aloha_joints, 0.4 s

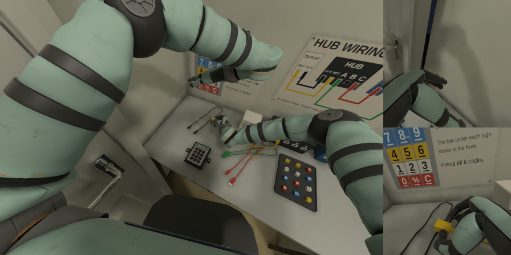R joints 83 28 -114 86 17 -63 -153, 581 -4 71, 43 67 -61, 84 -55 0, 6, tips 15 25 90, 16 50 92, 5 38 52. L joints 126 13 -114 71 -133 135 -11, 542 72 355, 77 39 -51, 56 -79 24, 81, tips 13 10 103, 18 -89 104, 3 -90 105. Torso joints 296. Base. Head 11 49. Camera 112 26 616, 59 12 -80, 19 -98 -1
[2.193, 0.232, -1.991, 1.231, -2.318, 2.348, -0.192, 1.00, 0.013, 0.010, 0.103, 0.018, -0.089, 0.104, 0.003, -0.090, 0.105, 1.447, 0.487, -1.992, 1.497, 0.302, -1.091, -2.663, 0.07, 0.015, 0.025, 0.090, 0.016, 0.050, 0.092, 0.005, 0.038, 0.052, 0.296, 0.000, 0.000, 0.000, 0.193, 0.851]

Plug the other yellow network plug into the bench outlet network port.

[2.186, 0.245, -1.990, 1.239, -2.321, 2.339, -0.188, 1.00, 0.013, 0.010, 0.103, 0.018, -0.089, 0.104, 0.003, -0.089, 0.105, 1.449, 0.474, -1.992, 1.480, 0.310, -1.084, -2.672, 0.00, 0.016, 0.032, 0.088, 0.017, 0.044, 0.089, 0.005, 0.038, 0.052, 0.296, 0.000, -0.001, 0.000, 0.192, 0.851]
